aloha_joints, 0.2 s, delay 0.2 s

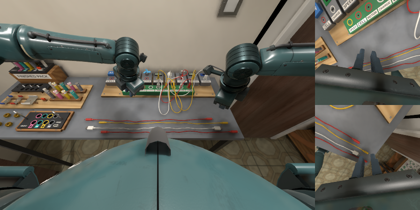R joints 109 54 -110 130 81 -94 24, 376 -257 139, 17 -31 -94, 74 -58 33, 18. L joints 102 30 -104 113 79 -88 40, 447 121 131, 27 20 -94, -63 -70 -33, 18. Torso joints 374. Base. Head 0 52. Camera 105 0 475, 62 0 -79, 0 -100 0
[1.786, 0.524, -1.819, 1.967, 1.387, -1.534, 0.697, 0.17, 1.897, 0.950, -1.915, 2.275, 1.407, -1.647, 0.413, 0.17, 0.374, 0.000, 0.000, 0.000, 0.002, 0.906]

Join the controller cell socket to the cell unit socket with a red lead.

[1.844, 0.624, -1.934, 2.009, 1.495, -1.695, 0.253, 0.17, 1.824, 0.647, -1.956, 2.101, 1.492, -1.751, 0.251, 0.17, 0.374, 0.000, 0.000, 0.000, 0.002, 0.905]
